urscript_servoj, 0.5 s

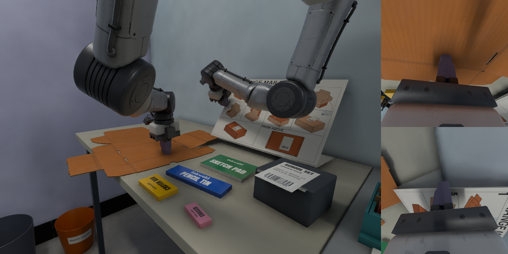R joints 6 -6 6 104 -46 -92 -16, 454 -356 163, 14 -66 -74, -4 -75 66, 0. L joints 31 3 -60 67 30 -79 45, 456 -28 16, 0 -5 -100, -12 -99 5, 0. Torso joints 499. Base. Camera -85 368 260, 70 -67 -23, -69 -72 1
servoj([0.1091, -0.0971, 0.1041, 1.8174, -0.8010, -1.6084, -0.2868]) # right
rq_move(255) # right
servoj([0.5350, 0.0480, -1.0552, 1.1614, 0.5204, -1.3861, 0.7779]) # left
rq_move(255) # left
set_torso([0.499])
set_base([0.000, 0.000, 0.0000])

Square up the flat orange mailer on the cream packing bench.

servoj([0.0921, -0.0864, 0.1124, 1.8167, -0.7922, -1.5882, -0.2858]) # right
rq_move(241) # right
servoj([0.5079, 0.1063, -1.0627, 1.1830, 0.5044, -1.3846, 0.7660]) # left
set_torso([0.497])
set_base([0.000, 0.000, 0.0001])
